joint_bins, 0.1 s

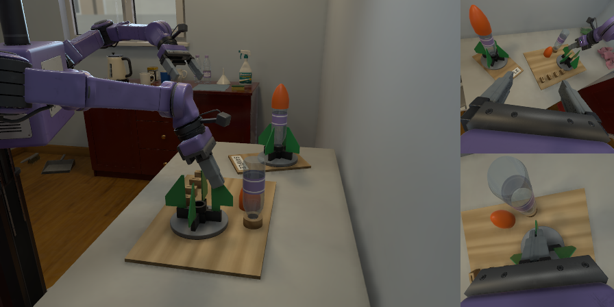R joints 123 68 48 112 -86 -77 -90, 543 -359 128, 40 -16 -90, -36 -93 0, 2. L joints 125 59 68 118 103 43 -10, 516 81 310, 41 -68 -61, -81 -58 10, 94. Torso joints 744. Base. Camera 437 -1103 486, 17 92 -36, 98 -18 0

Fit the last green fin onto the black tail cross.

127 127 127 127 127 130 128 0 128 128 128 128 128 128 128 255 128 128 128 128
